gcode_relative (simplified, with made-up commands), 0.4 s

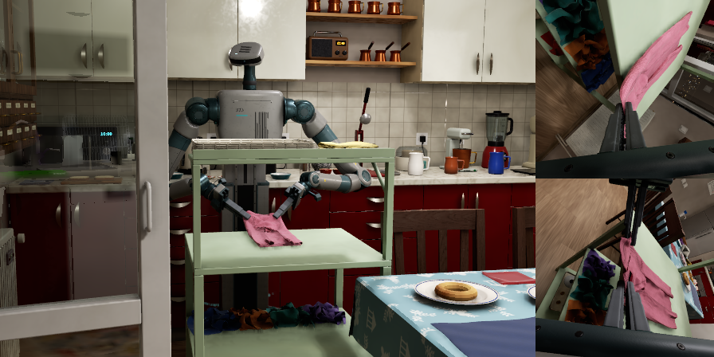R 384 -67 847, 48 72 -50, 72 0 69, 4. L 383 57 847, 50 -69 -52, 73 1 69, 4. Base. Camera 2793 -467 1301, -97 20 -12, 20 98 1

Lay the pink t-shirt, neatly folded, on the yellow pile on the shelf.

T1 G91 G1 X-6.9 Y0.3 Z15.7 A0.5 B12.3 C-0.2 S0.5
T2 G91 G1 X-7.2 Y0.1 Z15.2 A-0.3 B12.0 C-0.5 S0.0
